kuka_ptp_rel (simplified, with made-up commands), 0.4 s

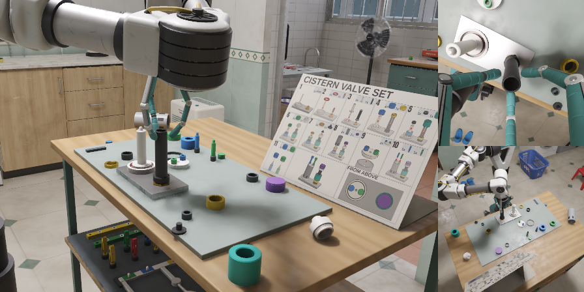R joints 71 67 -62 125 -92 101 -23, 370 -243 955, -2 1 -100, -20 -98 0, 37, tips 0 -24 199, 22 12 199, -21 12 199. Torso joints 344. Base. Camera -204 -1025 1240, 66 68 -31, 72 -69 3

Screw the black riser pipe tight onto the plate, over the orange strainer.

PTP_REL {A1 -0.14, A2 -0.28, A3 0.31, A4 0.35, A5 -0.61, A6 0.50, A7 -49.39}
GRIP(36.5)
